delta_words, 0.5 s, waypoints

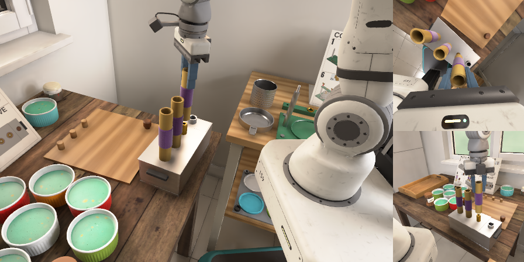R 9 333 630, -1 100 1, -40 -1 92, 30. Base. Camera 561, 6 62 78, 100 -9 0

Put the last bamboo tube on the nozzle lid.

R down 18 tipaway 0 close 30 B499500500
